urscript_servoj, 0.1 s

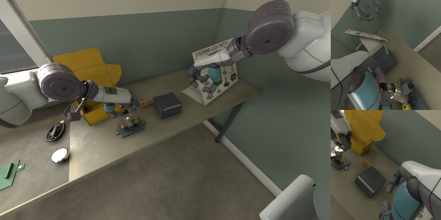R joints 140 93 -90 139 80 -68 35, 541 -347 202, 1 1 -100, 97 25 1, 10, tips 24 36 133, 26 79 135, 9 54 92. L joints 124 42 -91 117 88 -45 -18, 649 -47 103, 21 -9 -97, -1 100 -9, 9, tips 25 -37 133, 27 -76 135, 9 -56 79. Torso joints 283. Base. Camera 249 -37 485, 63 -32 -71, -46 -89 0
servoj([2.4411, 1.6197, -1.5693, 2.4252, 1.3896, -1.1878, 0.6136]) # right
rq_move(234) # right
set_thumb([0.024, 0.036, 0.133]) # right
set_index([0.026, 0.079, 0.135]) # right
set_middle([0.009, 0.054, 0.092]) # right
servoj([2.1657, 0.7344, -1.5912, 2.0490, 1.5347, -0.7837, -0.3087]) # left
rq_move(236) # left
set_thumb([0.025, -0.037, 0.133]) # left
set_index([0.027, -0.076, 0.135]) # left
set_middle([0.009, -0.056, 0.079]) # left
set_torso([0.283])
set_base([0.000, 0.000, 0.0000])

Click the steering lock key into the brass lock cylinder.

set_thumb([0.025, 0.037, 0.133]) # right
set_middle([0.009, 0.055, 0.092]) # right
servoj([2.1602, 0.7341, -1.5985, 2.0487, 1.5249, -0.7757, -0.3082]) # left
rq_move(255) # left
set_thumb([0.025, -0.045, 0.130]) # left
set_index([0.029, -0.068, 0.131]) # left
set_base([0.000, 0.000, 0.0001])
